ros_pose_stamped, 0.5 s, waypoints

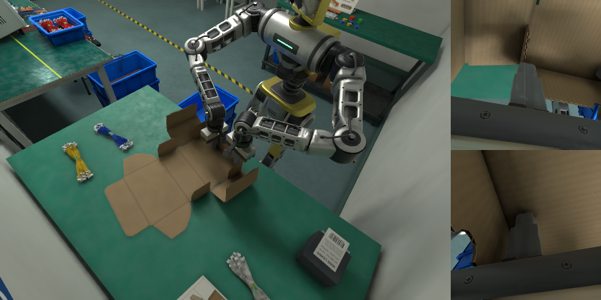R 415 -5 21, 0 0 -100, 100 1 0, 0. L 424 155 99, 0 0 -100, 1 -100 0, 0. Base. Camera 806 457 787, -44 -43 -79, -78 62 9
right_pose: {position: {x: 0.4146, y: -0.0048, z: 0.0208}, orientation: {x: 0.705, y: 0.709, z: 0.000, w: 0.001}}
right_gripper: {position: 0.0000}
left_pose: {position: {x: 0.4241, y: 0.1546, z: 0.0992}, orientation: {x: -1.000, y: -0.003, z: -0.001, w: 0.001}}
left_gripper: {position: 0.0000}
base: {forward: 0.0000, left: 0.0000, turn_left: 0.000}

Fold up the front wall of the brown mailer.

right_pose: {position: {x: 0.4145, y: -0.0048, z: 0.0046}, orientation: {x: 0.709, y: 0.706, z: -0.002, w: 0.001}}
left_pose: {position: {x: 0.4514, y: 0.1471, z: 0.1201}, orientation: {x: -0.976, y: 0.219, z: -0.002, w: 0.001}}
base: {forward: -0.0001, left: 0.0000, turn_left: 0.000}
